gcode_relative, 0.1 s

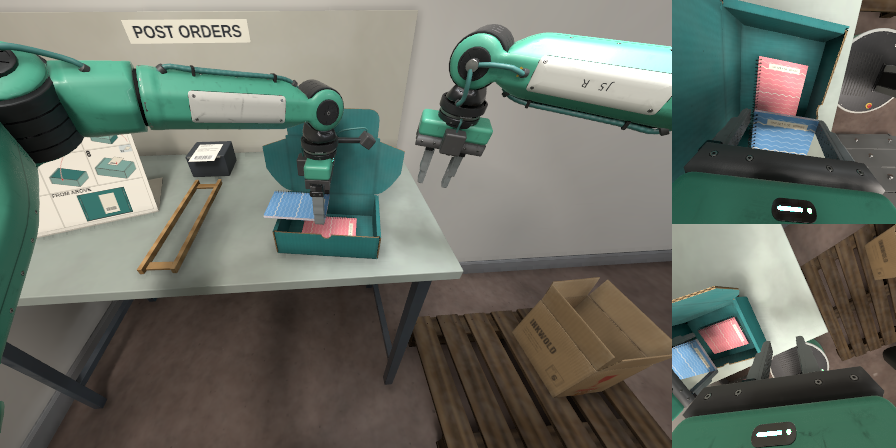R 600 -183 186, 9 6 -99, -23 -97 -8, 36. L 616 40 107, -1 -1 -100, -100 7 1, 95. Base. Head 1 41. Camera 140 1 466, 75 2 -66, 2 -100 0

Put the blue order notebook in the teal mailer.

T1 G91 G1 X-0.1 Y-0.4 Z0.0
T2 G91 G1 X2.1 Y-19.6 Z-2.5 A0.0 B0.0 C0.0 S85.0
